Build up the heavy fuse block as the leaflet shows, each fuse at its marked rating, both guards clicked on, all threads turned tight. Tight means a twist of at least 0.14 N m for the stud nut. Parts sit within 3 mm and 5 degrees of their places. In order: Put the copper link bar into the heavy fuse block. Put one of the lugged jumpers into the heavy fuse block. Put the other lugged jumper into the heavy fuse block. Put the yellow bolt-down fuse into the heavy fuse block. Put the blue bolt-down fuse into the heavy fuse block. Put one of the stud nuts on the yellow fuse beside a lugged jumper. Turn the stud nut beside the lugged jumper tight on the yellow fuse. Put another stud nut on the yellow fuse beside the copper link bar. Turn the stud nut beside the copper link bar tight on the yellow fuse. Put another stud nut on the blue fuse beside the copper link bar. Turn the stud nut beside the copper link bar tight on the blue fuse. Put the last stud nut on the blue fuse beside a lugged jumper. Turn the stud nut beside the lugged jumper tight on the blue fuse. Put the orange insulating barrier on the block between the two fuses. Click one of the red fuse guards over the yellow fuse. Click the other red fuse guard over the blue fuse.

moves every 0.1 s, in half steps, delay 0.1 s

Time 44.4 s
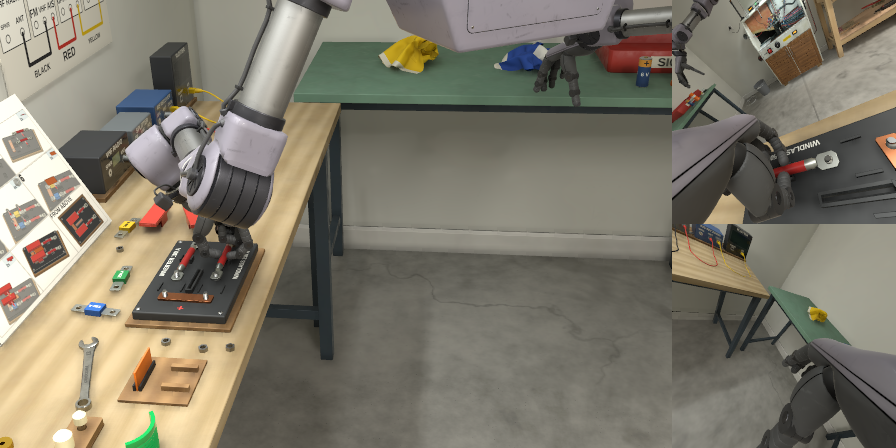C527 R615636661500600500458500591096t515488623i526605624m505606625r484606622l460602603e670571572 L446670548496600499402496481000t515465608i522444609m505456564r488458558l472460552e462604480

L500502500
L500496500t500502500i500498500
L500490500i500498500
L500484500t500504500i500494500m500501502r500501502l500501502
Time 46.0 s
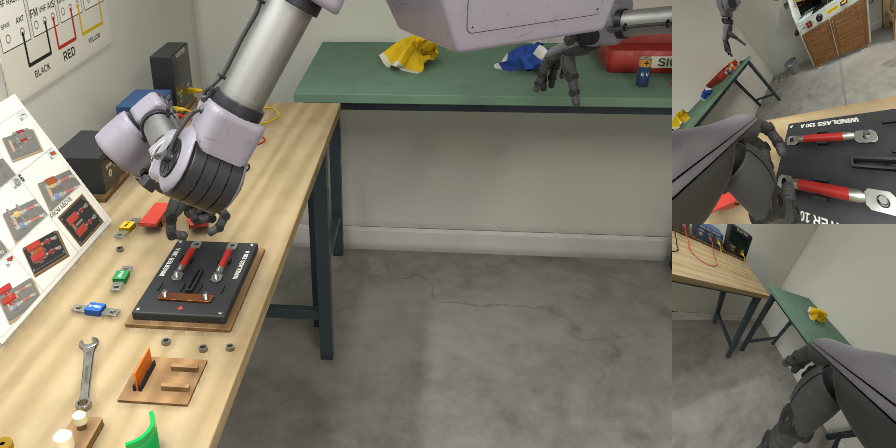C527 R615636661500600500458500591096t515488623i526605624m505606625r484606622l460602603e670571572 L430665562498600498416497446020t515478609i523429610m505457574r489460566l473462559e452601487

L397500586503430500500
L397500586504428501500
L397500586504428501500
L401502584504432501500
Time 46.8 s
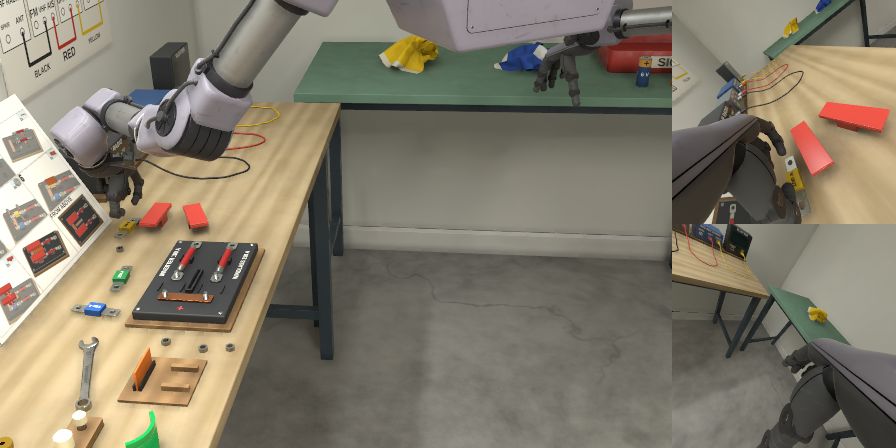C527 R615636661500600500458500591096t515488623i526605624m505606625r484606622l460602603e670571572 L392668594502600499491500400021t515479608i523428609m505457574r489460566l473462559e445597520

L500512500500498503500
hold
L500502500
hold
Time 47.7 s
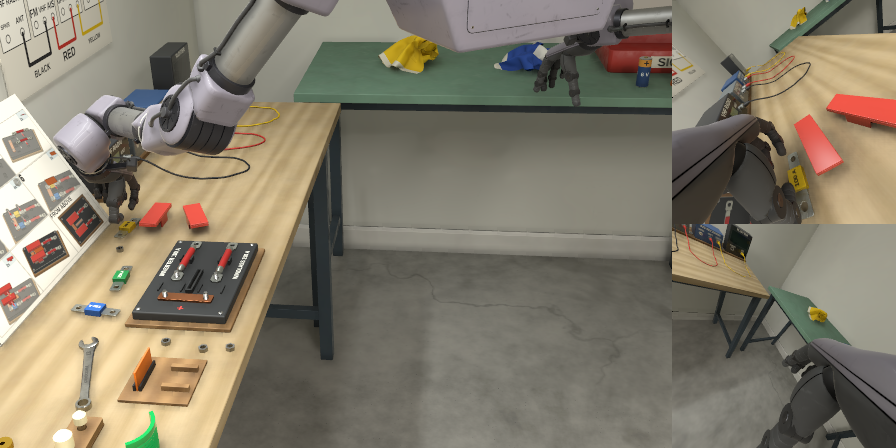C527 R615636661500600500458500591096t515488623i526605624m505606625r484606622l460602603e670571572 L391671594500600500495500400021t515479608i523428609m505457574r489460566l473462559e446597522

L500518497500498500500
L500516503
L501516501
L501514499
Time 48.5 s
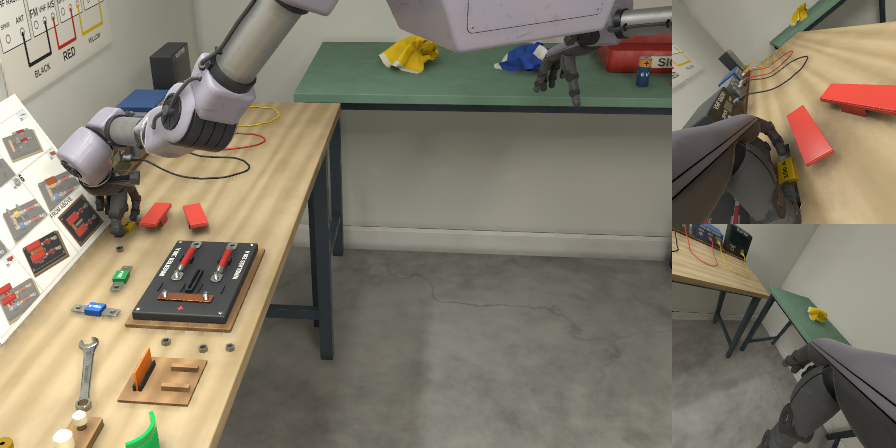C527 R615636661500600500458500591096t515488623i526605624m505606625r484606622l460602603e670571572 L391676593500600500496500400021t515479608i523428609m505457574r489460566l473462559e446597524

L499500501t500496500i500503500
Lt500495500i499505500
L500500503
Li500505500
Li500505500
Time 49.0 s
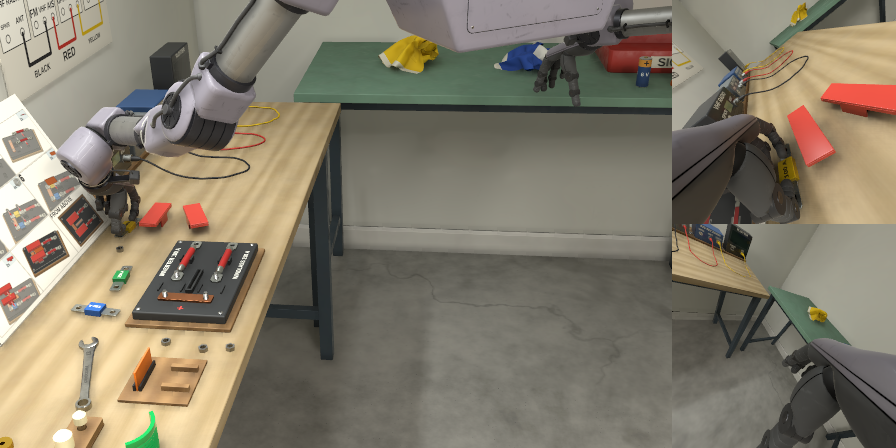C527 R615636661500600500458500591096t515488623i526605624m505606625r484606622l460602603e670571572 L391676594500600500496500400015t515474608i523433609m505457574r489460566l473462559e446596525

Lt500499500i500505500
Lt500501499i500501499
L500500500t501498498i500502498m500500498r500499498l500500499
Lt501497498i500503498m500500497r500500497l500500497
Lt501496499m500500497
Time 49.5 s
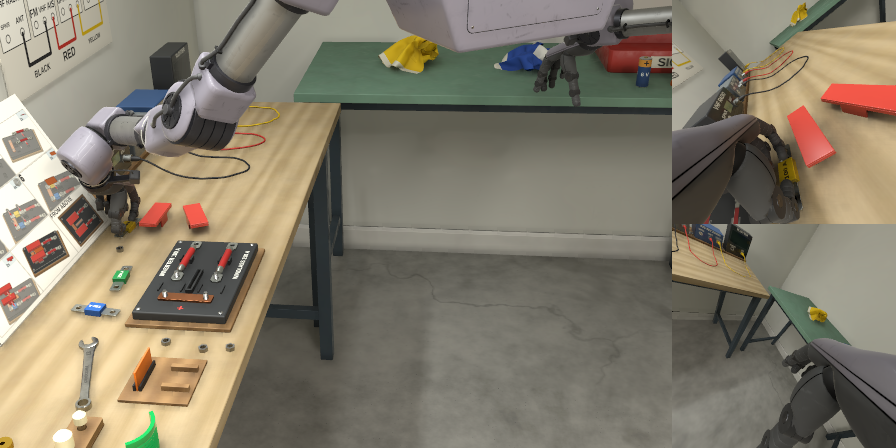C527 R615636661500600500458500591096t515488623i526605624m505606625r484606622l460602603e670571572 L391676594500600500496500400014t515475608i522436609m505457574r489460565l473462559e446596525

Lt500497500i500504499m500500497r500500497
Lt500496500i500505499m500500497r500500497l500500498
Lm500500497l500500498
Lm500500497r500500497l500500498
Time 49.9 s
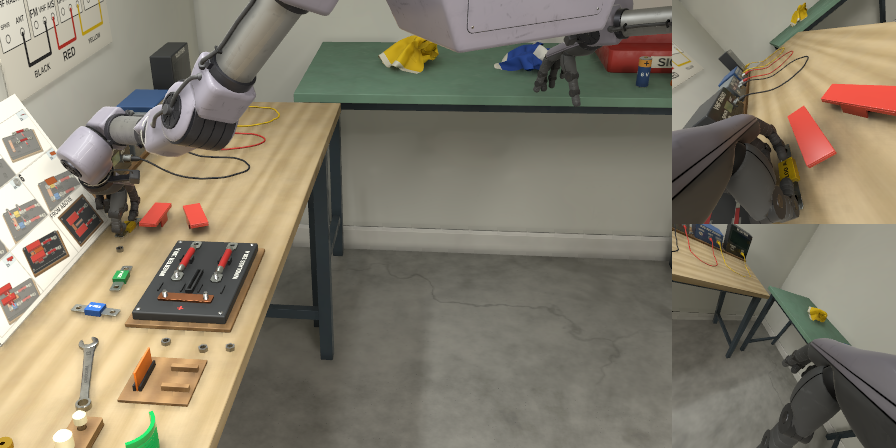C527 R615636661500600500458500591096t515488623i526605624m505606625r484606622l460602603e670571572 L391676594500600500496500400012t516474608i522436609m505457569r489460561l473462556e446596525

Lt500495499m500500497l500499498
L500500500
L499490499m500500497r500499498l500499498
L500474497
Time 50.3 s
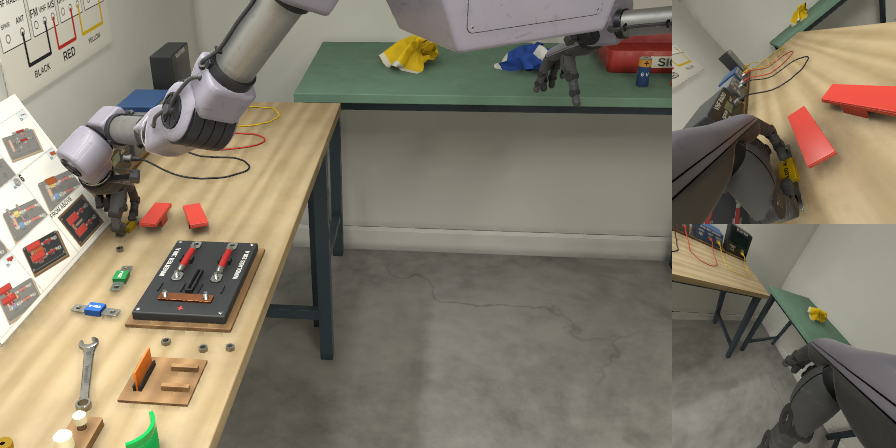C527 R615636661500600500458500591096t515488623i526605624m505606625r484606622l460602603e670571572 L391676594500600500496500400012t515474608i522436610m505457566r489460559l473462553e446596525

L506444492501502499500t501494498i500506498m500499498l500499498
L519424479501506499500r500499499
L545440448500514500500
L575470419500522500500
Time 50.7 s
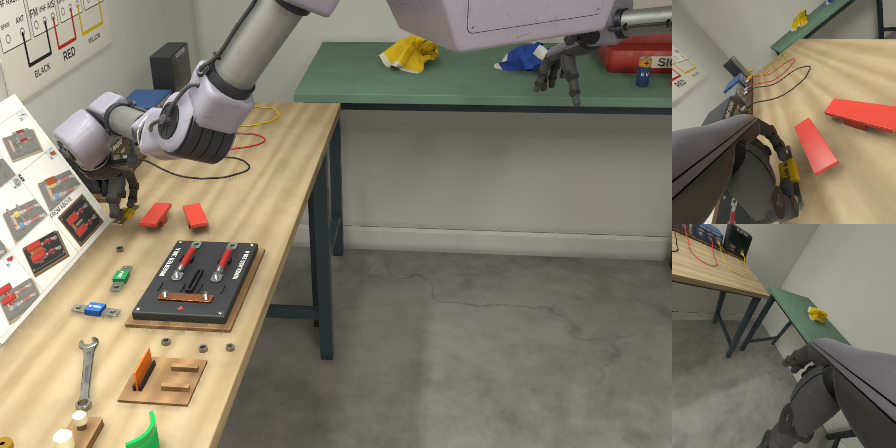C527 R615636661500600500458500591096t515488623i526605624m505606625r484606622l460602603e670571572 L392666592500600500494500400012t515473609i522437610m505456563r488459557l472461551e446599515

L591494404499526499500m500499499r500499499l500499500
L590496403500526497500
L587496405501526499500
L585496407501528499500
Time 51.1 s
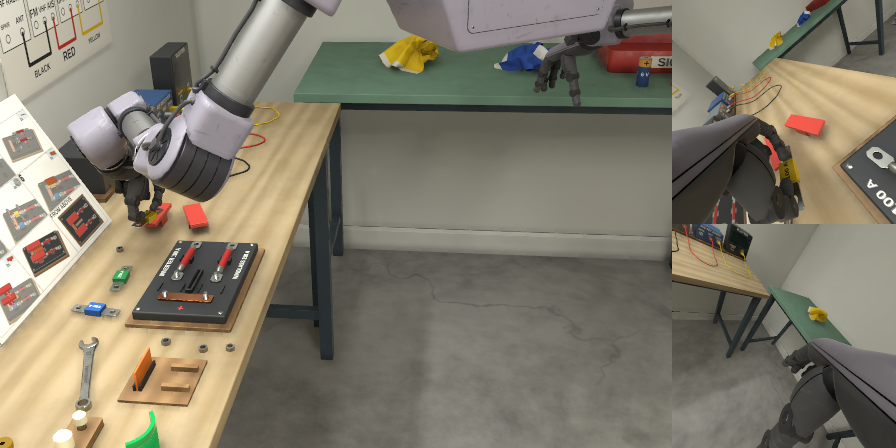C527 R616636661500600500458500591096t515488623i526605624m505606625r484606622l460602603e670571572 L409662574499600500478500403013t515473609i522437610m505455563r488457556l472460551e448599487

L576498418500524497500
L558498439500518497500
L530498468
L510500487
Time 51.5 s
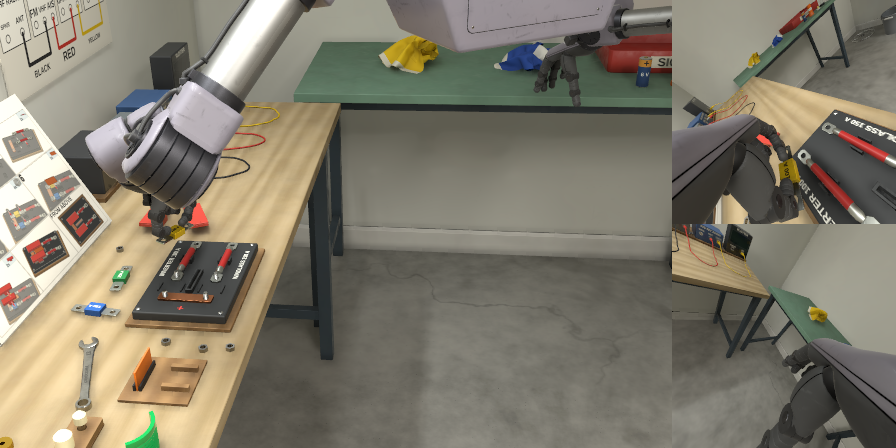C527 R615636661500600500458500591096t515488623i526605624m505606625r484606622l460602603e670571572 L424661558500600501462500407013t515473609i522437610m505455562r488457556l472460551e447589467

hold
hold
B500500501
B502497508
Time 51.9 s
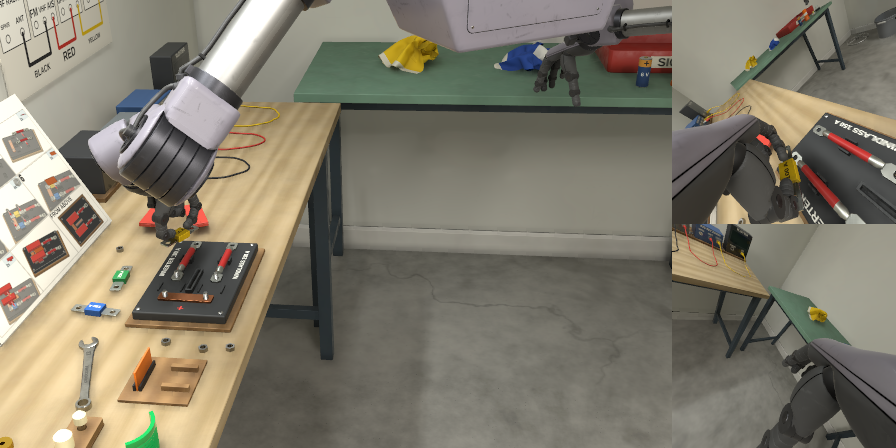C527 R615636661500600500458500591096t515488623i526605624m505606625r484606622l460602603e670571572 L425661556500600501461501408013t515473609i522437610m505455562r488457556l472460551e447588465

B507493522
B514487538
B520483553
B524479564
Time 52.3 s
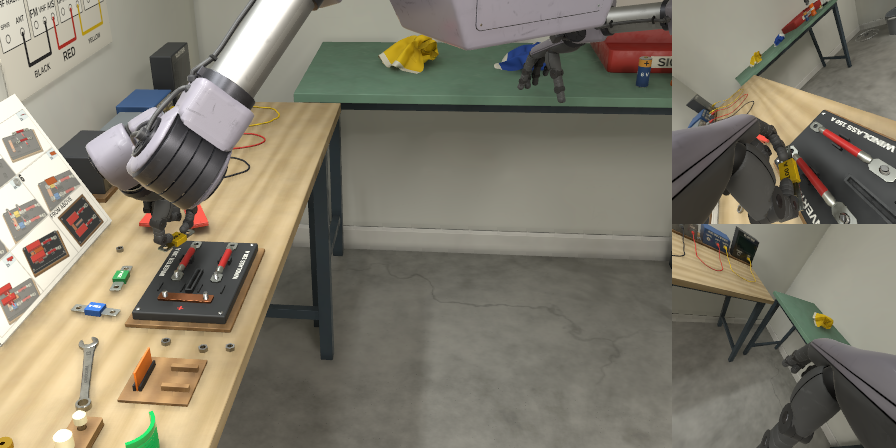C527 R606636670500600500451500587096t515488623i526605624m505606625r484606622l460602603e668571582 L424661551500600501468501405013t515473609i522437610m505455562r488457556l472460551e451588463

B526477571
B526476573
B526477574
B524479567
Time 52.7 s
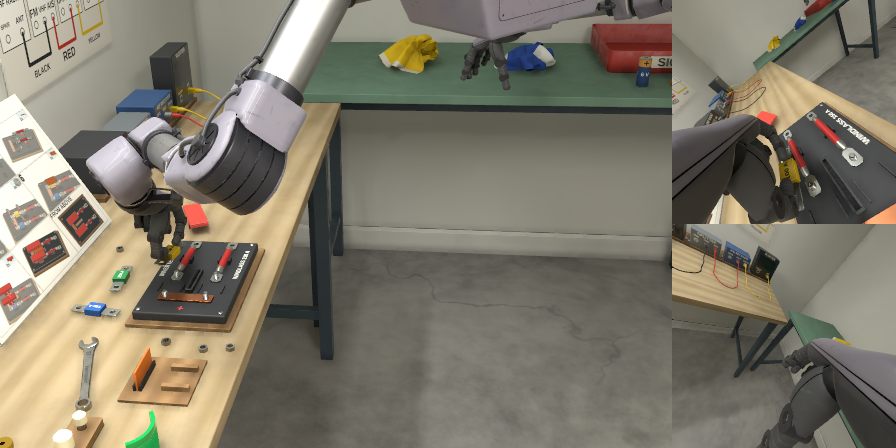C527 R578636693500600500434500575096t515488623i526605624m505606625r484606622l460602603e657571618 L424661539500600501488501401013t515473609i522437610m505455562r488457556l472460551e468588458

B522481560
B517484547
B512489533
B506495517
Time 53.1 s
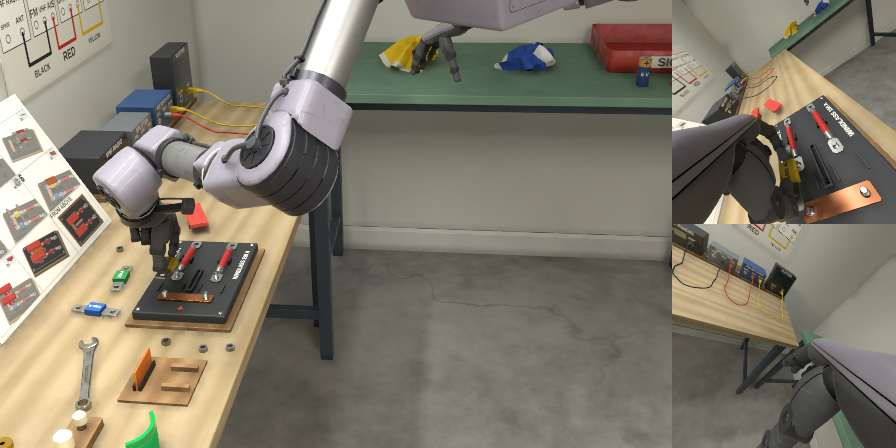C527 R552636706500600500423500564096t515488623i526605624m505606625r484606622l460602603e641571646 L425661529500600501504501400013t515473609i522437610m505455562r488457556l472460551e483588456

hold
hold
hold
hold
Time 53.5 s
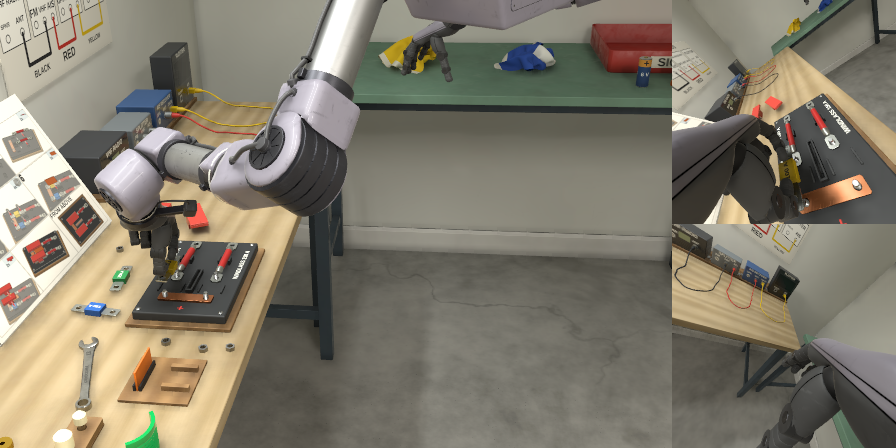C527 R549636706500600500422500563096t515488623i526605624m505606625r484606622l460602603e638571651 L425661528500600501506501400013t515473609i522437610m505455562r488457556l472460551e485588456

hold
hold
L500512500
L499522501
L500522503
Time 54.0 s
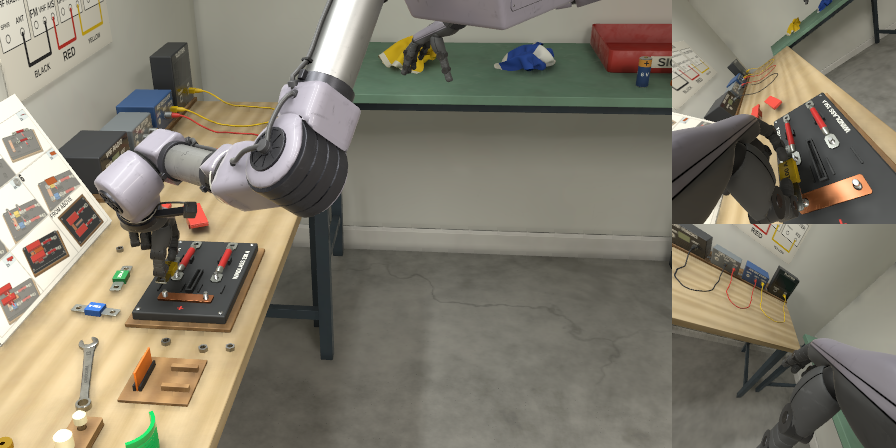C527 R549636706500600500422500563096t515488623i526605624m505606625r484606622l460602603e638571651 L425662528500600501506501400013t515473609i522437610m505455562r488457556l472460551e485589456

L501512501
L500508500
L499506499
L499504499
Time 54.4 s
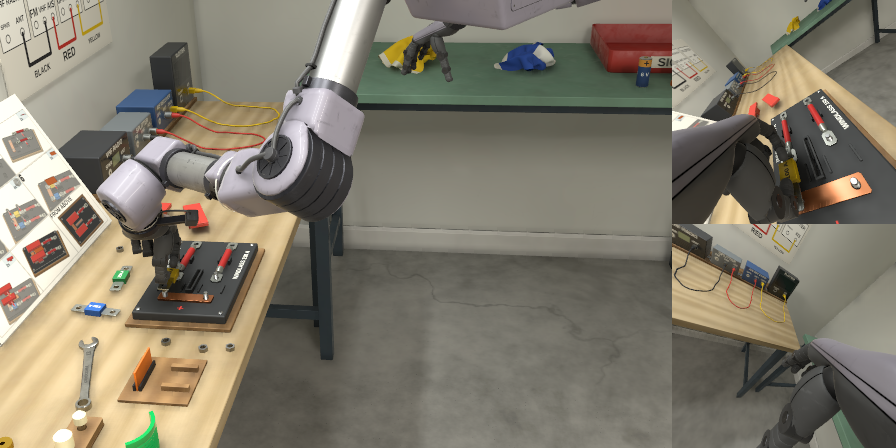C527 R549636706500600500422500563096t515488623i526605624m505606625r484606622l460602603e638571651 L425665528500600501506501400013t515473609i522437610m505455562r488457556l472460551e487592459

L500502500
hold
hold
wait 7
L497502503499504490500
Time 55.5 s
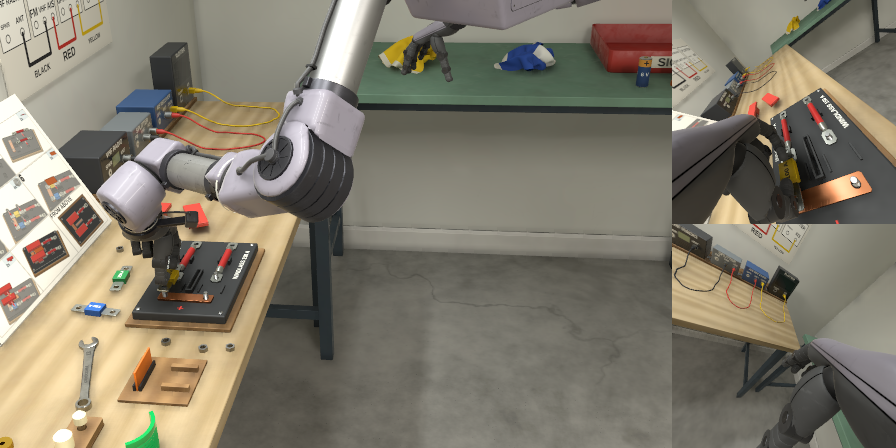C527 R549636706500600500422500563096t515488623i526605624m505606625r484606622l460602603e638571651 L425666528500600501506501400013t515473609i522437610m505455562r488457556l472460551e487592459

L496504504499508482500
L494504506499506484500
L499506501
L501508499t501495499i500507497
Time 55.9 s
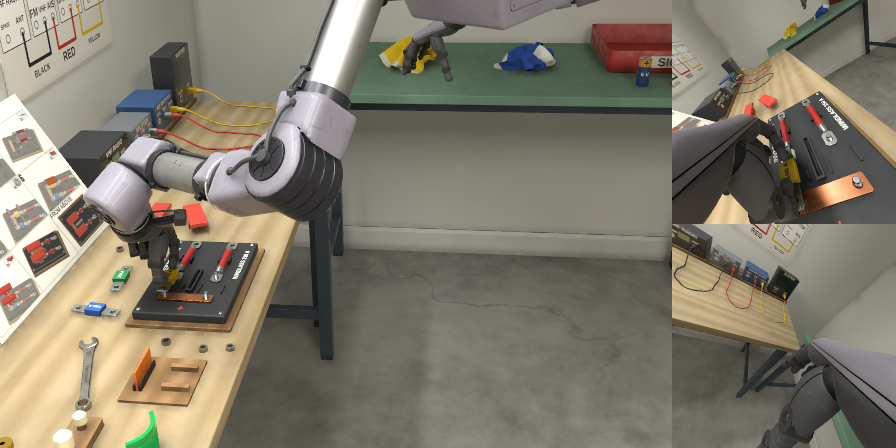C527 R549636706500600500422500563096t515488623i526605624m505606625r484606622l460602603e638571651 L425666529508600500502500400013t515473609i522437610m505455562r488457556l472460551e484594463

L501510499
L500508500
L500506500
hold
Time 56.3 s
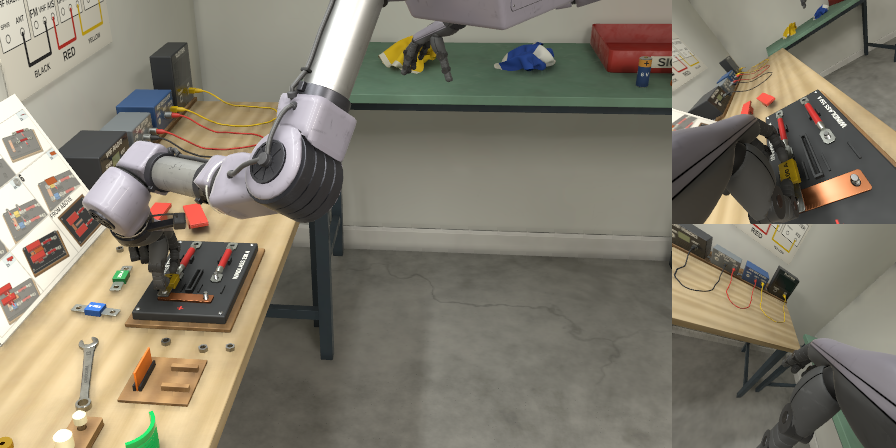C527 R549636706500600500422500563096t515488623i526605624m505606625r484606622l460602603e638571651 L425668529509600499502499400013t515474609i522438610m505455562r488457556l472460551e484595465

hold
hold
L500502500t501497499i500503499
Lt500499500i500501500
Lt500501500i500499500
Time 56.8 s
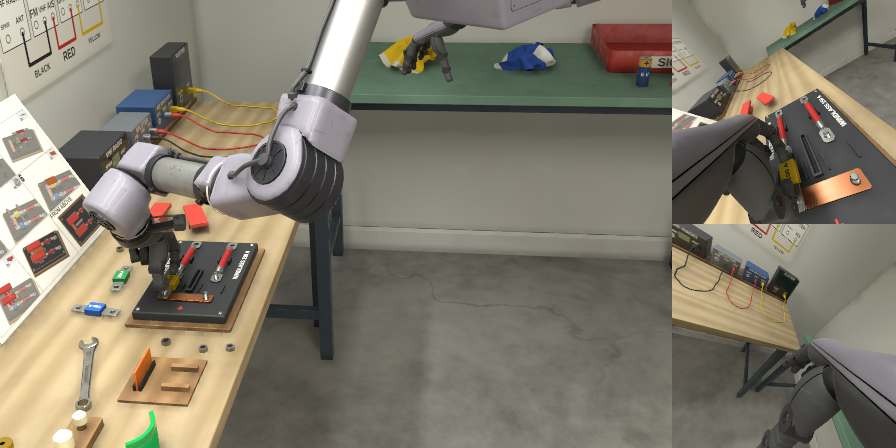C527 R549636706500600500422500563096t515488623i526605624m505606625r484606622l460602603e638571651 L425669529509600499502499400013t515474609i522438610m505455562r488457556l472460551e484595465

hold
L499494501t500502500i500498500
L501486501t500504500i500494500m500501505r500502504l500502503
L500482500t500503499i500494499m500501506r500501505l501502505
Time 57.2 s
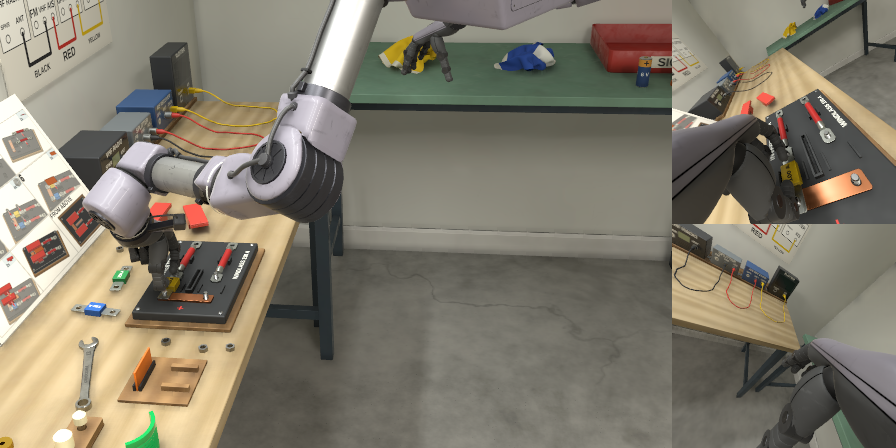C527 R549636706500600500422500563096t515488623i526605624m505606625r484606622l460602603e638571651 L425668529509600499502499400015t515476609i522436610m505455562r488457556l472460551e484595465

L500482500t500501499m500500506r500500506l501502506
L500488500i500498500m500500506r500501506l500501505
Lm500500505r500501505
Lm500501504l500500502
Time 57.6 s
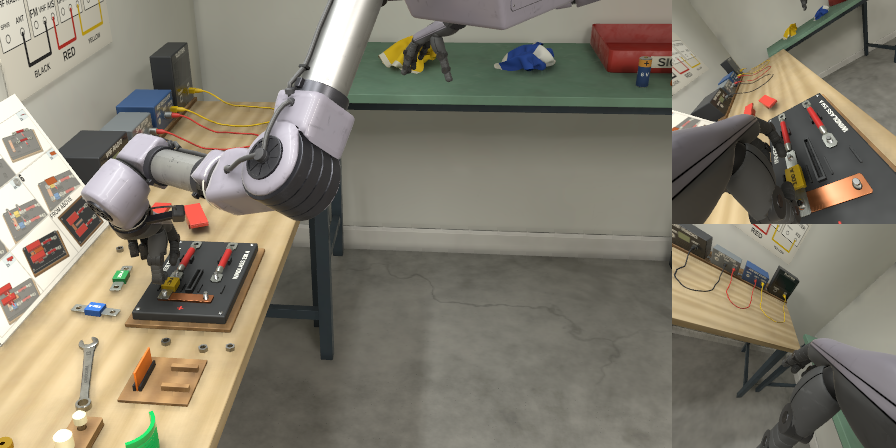C527 R549636706500600500422500563096t515488623i526605624m505606625r484606622l460602603e638571651 L425665529509600499502499400019t515477608i523431609m505456571r489459563l473462558e483593463

hold
L497500500500496500500t500499500m500500501
L487500496500468500500m500500501
L479498493500436503500
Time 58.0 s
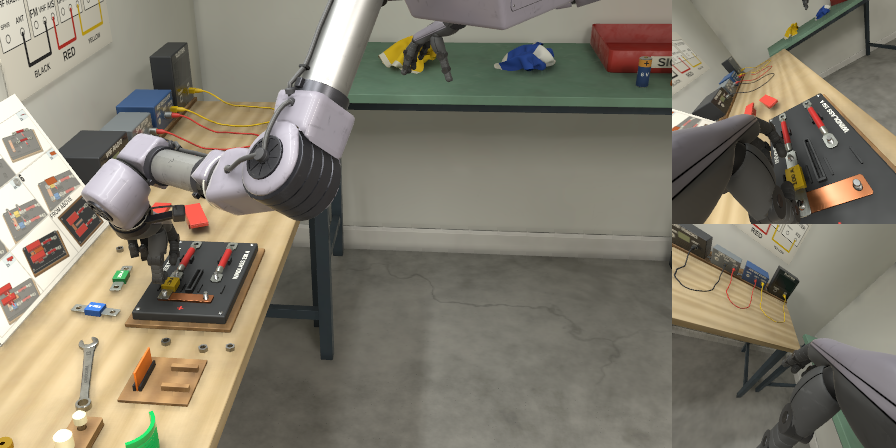C527 R549636706500600500422500563096t515488623i526605624m505606625r484606622l460602603e638571651 L425665529509600500505499400019t515477608i523431610m505456574r489459565l473462559e483593462

L475500488500416503500r500501501
L473500490500408503500
L472500491499406504500
L473498492499408504500
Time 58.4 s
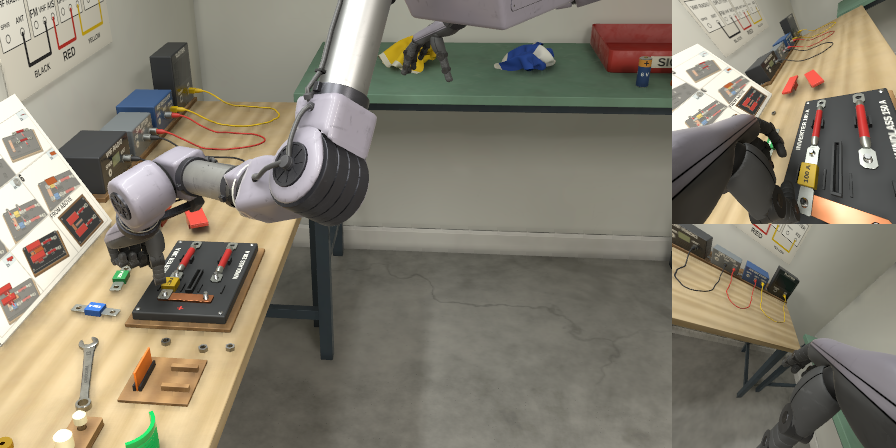C527 R549636706500600500422500563096t515488623i526605624m505606625r484606622l460602603e638571651 L419665527507600504561499420018t515476608i523431610m505456574r489460566l473462559e491593459

L473500492499408504500
L470500492497406503500
L470500492494406503500
L469500491494406503500
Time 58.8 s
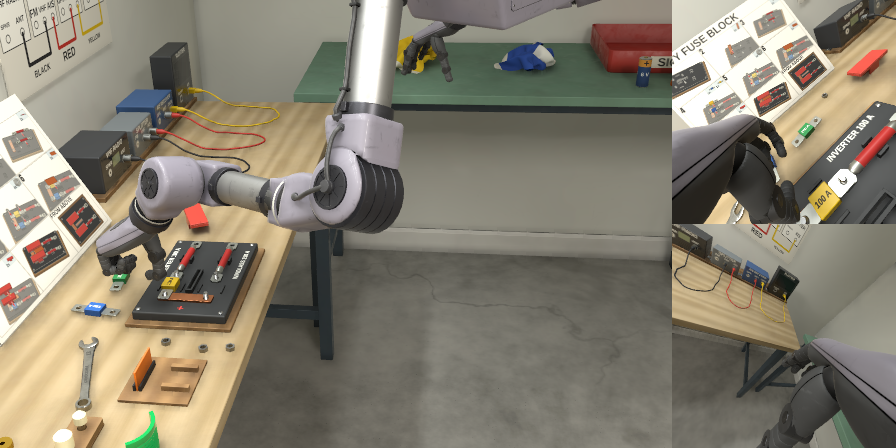C527 R549636706500600500422500563096t515488623i526605624m505606625r484606622l460602603e638571651 L413665525503600506596499474018t515476608i523431610m505456574r489460566l473462559e502603469

L469500491496406501500
L470500492496408501500
L470500492496408501500
L470500492496406499500
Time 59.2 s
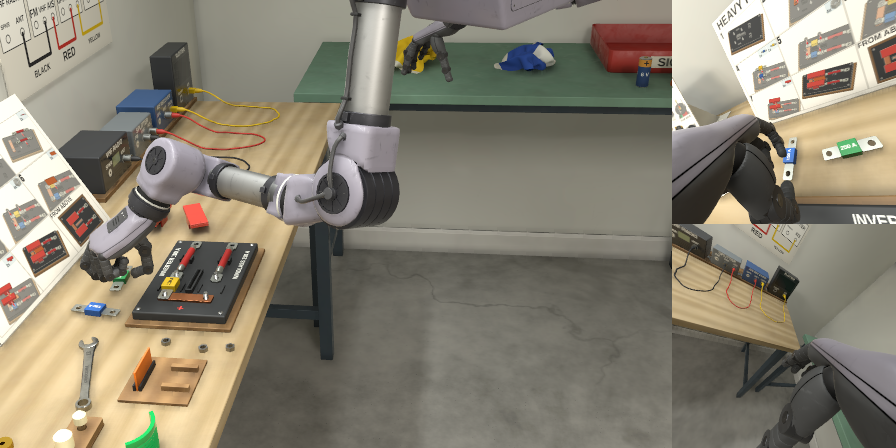C527 R549636706500600500422500563096t515488623i526605624m505606625r484606622l460602603e638571651 L407665523499600504592499538018t515476608i523431610m505456574r489460566l473462559e502611487

L469500491496406499500
L468498492496406499500
L470498492497408497500
L470502492497410497500
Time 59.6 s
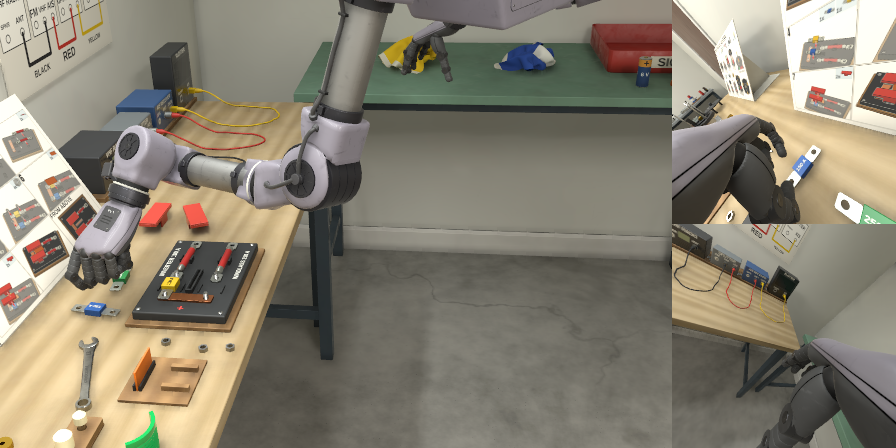C527 R549636706500600500422500563096t515488623i526605624m505606625r484606622l460602603e638571651 L401665521498600502550499587018t515476608i523431610m505456574r489460566l473462559e490612505

L476520492497424497500
L483534494497446497500
L493534496497472497500
L497520500499490499500
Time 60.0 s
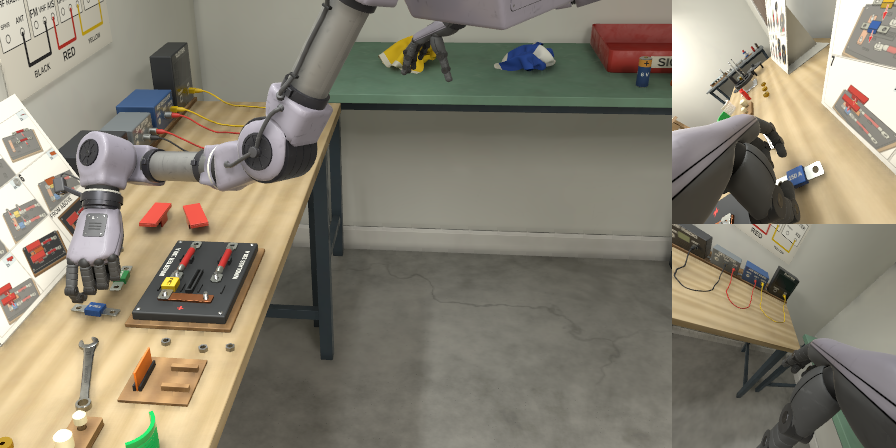C527 R549636706500600500422500563096t515488623i526605624m505606625r484606622l460602603e638571651 L396670520500600500504500600018t515476608i523431610m505456574r489460566l473462559e475607518

L500510500
hold
hold
L500500500
hold
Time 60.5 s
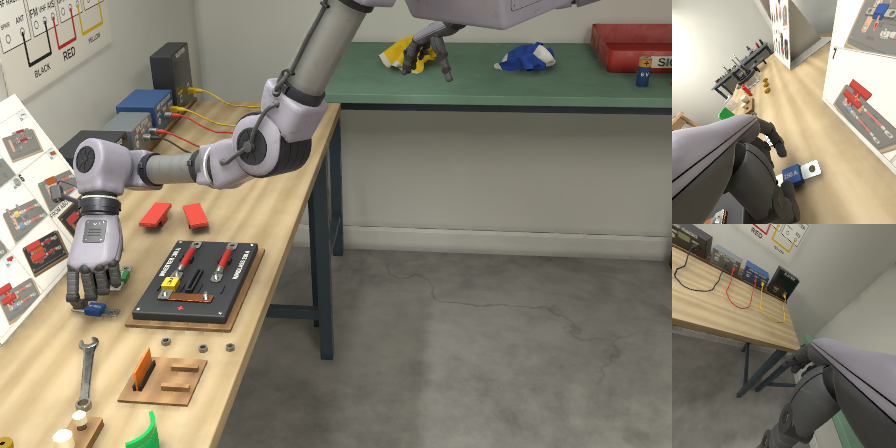C527 R549636706500600500422500563096t515488623i526605624m505606625r484606622l460602603e638571651 L396671520500600500503500600018t515476608i523431610m505456574r489460566l473462559e473605520

hold
L503514500
L506526497500498500500
L506528497
L501520499
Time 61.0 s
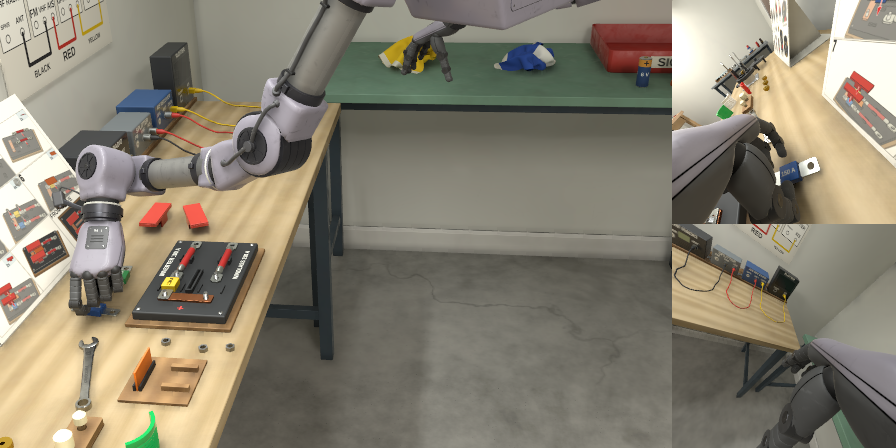C527 R549636706500600500422500563096t515488623i526605624m505606625r484606622l460602603e638571651 L397675520500600500502500600018t515476608i523431610m505456574r489460566l473462559e473605520

L499514501
L500508500
L500504500
hold
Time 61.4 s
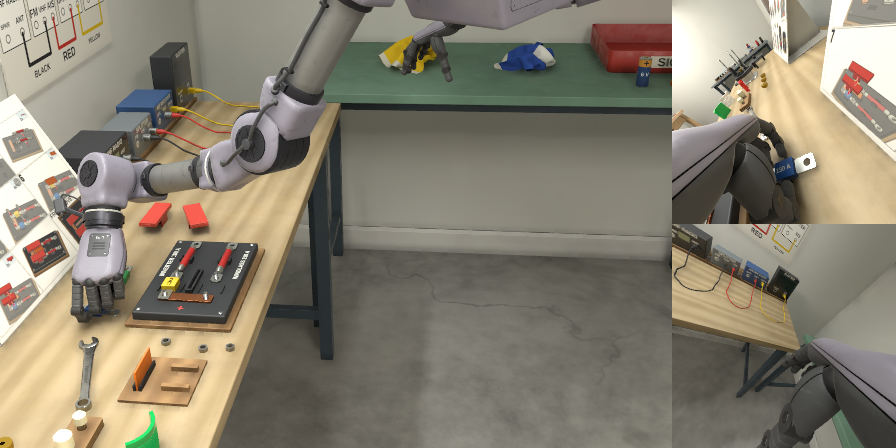C527 R549636706500600500422500563096t515488623i526605624m505606625r484606622l460602603e638571651 L397677520500600500502500600018t515476608i523431610m505456574r489460566l473462559e472605521

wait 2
Lt500497500i499504500
Lt500496500i499505500
Lt500496500i499505500
Li499505500
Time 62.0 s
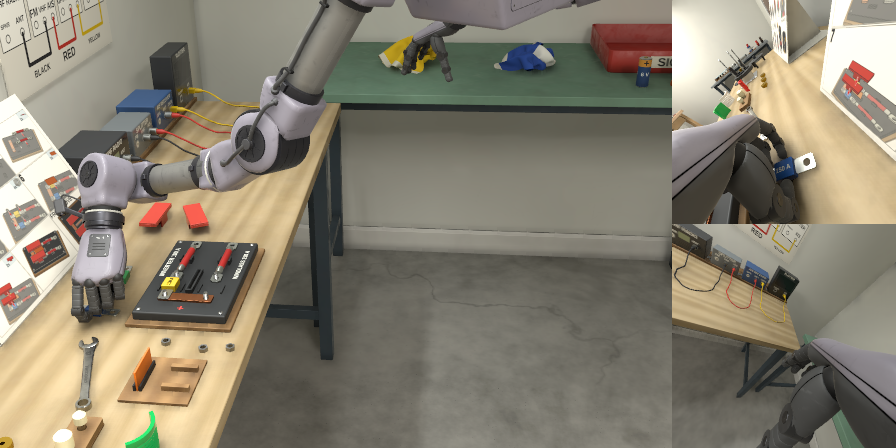C527 R549636706500600500422500563096t515488623i526605624m505606625r484606622l460602603e638571651 L397678520500600500502500600014t515474609i523434610m505456574r489460566l473462559e472605521

Lt500498500i499505500
Lt500498500i500503500
Lt501500499i500502499r500500499
Lt501498498i500504497m500500497r500500497l500500498
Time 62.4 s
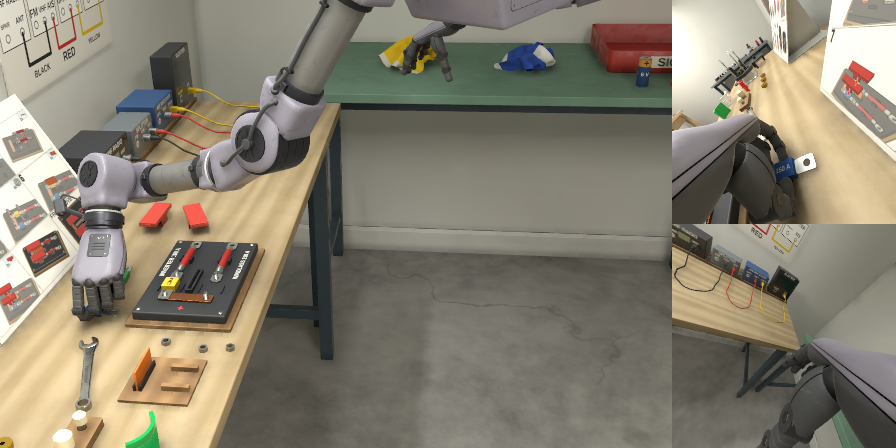C527 R549636706500600500422500563096t515488623i526605624m505606625r484606622l460602603e638571651 L397677520500600500502500600010t515472609i522438610m505456574r489460566l473462559e472605521

Lt501497498
Lt500494498i499506498m500500497r500500497l500500497
Lm500500497r500500497
Lm500500497r500500497l500500498
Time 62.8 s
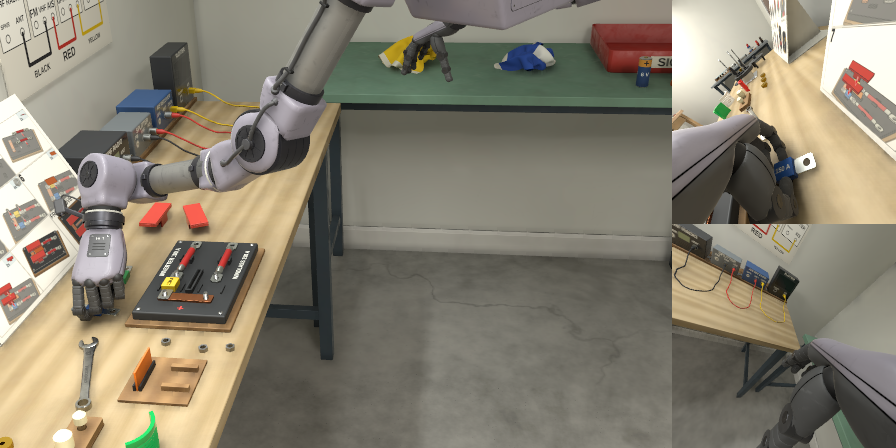C527 R549636706500600500422500563096t515488623i526605624m505606625r484606622l460602603e638571651 L397678519500600500502500600009t515472608i522439609m505456571r489460563l473462557e472605521

Lm500500497r500500497l500500498
L500494500m500500497r500500497l500500498
L500484500
L506460500500504500500m500500497r500499498l500499498
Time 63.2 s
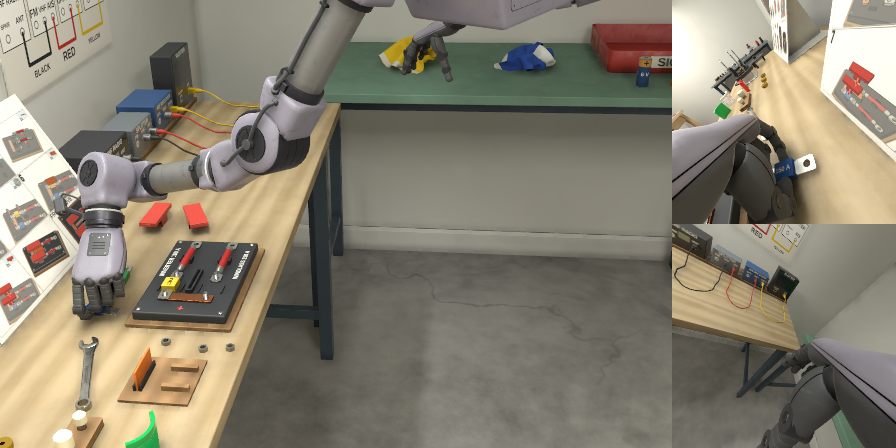C527 R549636706500600500422500563096t515488623i526605624m505606625r484606622l460602603e638571651 L397677520500600500502500600009t515472608i522439610m505456567r489460559l473462554e472605521

L513432502500510500500
L534430503500532500500m500500497r500499498l500499498
L563456508500560500500
L589484509499578499500
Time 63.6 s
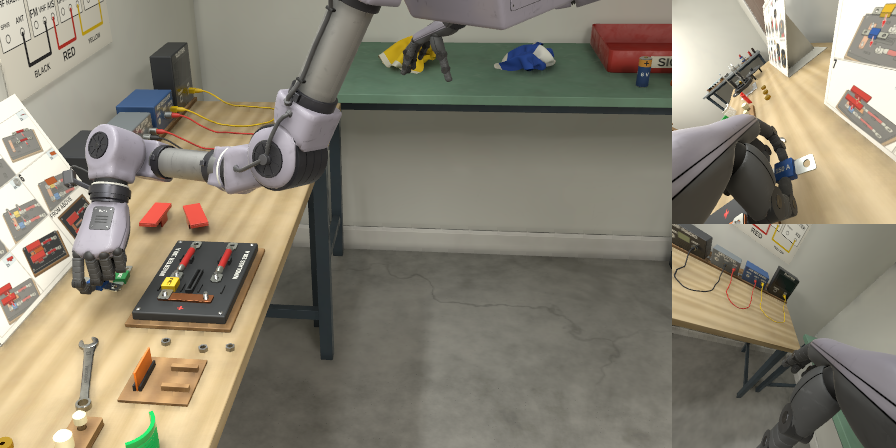C527 R549636706500600500422500563096t515488623i526605624m505606625r484606622l460602603e638571651 L401664520499600500518500598009t515472608i522439610m505456564r488459557l473461552e479609515

L596496510500584500500m500499499r500498499l500499499
L595496512500588500500
L595496512500586500500
L597496512500588500500
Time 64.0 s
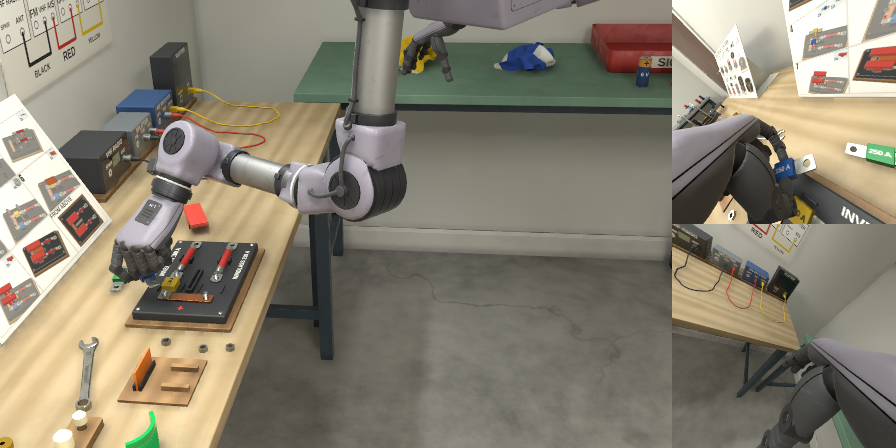C527 R549636706500600500422500563096t515488623i526605624m505606625r484606622l460602603e638571651 L420663522500600500570500571010t515472608i522439610m505455563r488457556l472460551e506614501

L593498510501586499500
L583504509501578499500
L566516508501562501500
L545522506501542501500
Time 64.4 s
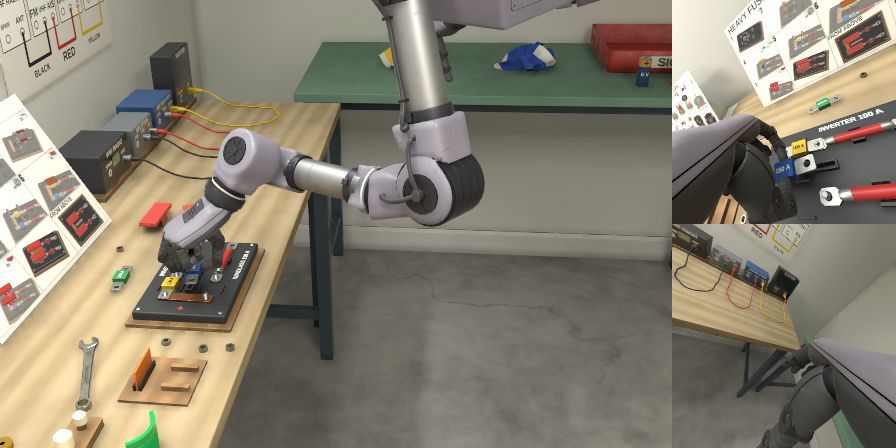C527 R549636706500600500422500563096t515488623i526605624m505606625r484606622l460602603e638571651 L439663524500600499598500522010t515472608i522439610m505455563r488457556l472460551e530610488

L520518503
L504512501501506499500
L499508501
L500504500
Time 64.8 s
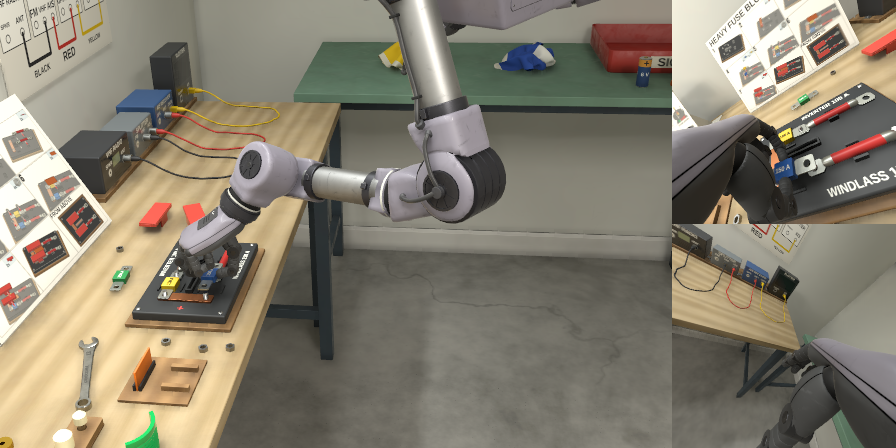C527 R549636706500600500422500563096t515488623i526605624m505606625r484606622l460602603e638571651 L443666525500600499600500508010t515472608i522439610m505455563r488457556l472460551e537607485

L500502500
L500502500
hold
hold
hold
